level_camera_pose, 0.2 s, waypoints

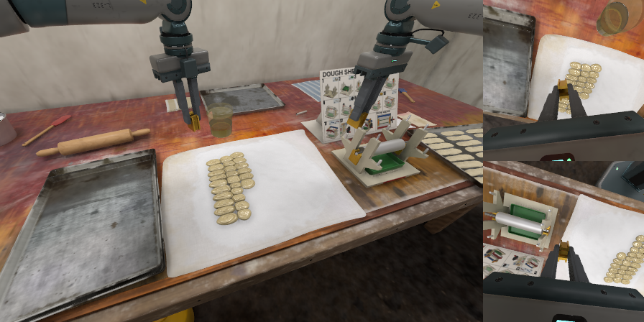R 348 278 509, 0 100 -1, -91 0 -41, 21. L -142 277 491, 0 100 0, 75 0 66, 21. Base. Head 0 42. Camera 516, 0 67 74, 100 0 0
R587570377500600499409500459021 L464569373500600500575500566021 B500500500 E500500

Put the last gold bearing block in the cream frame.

R587569377500600500409500459000 L465569372500600500575500566000 B541470435 E499500
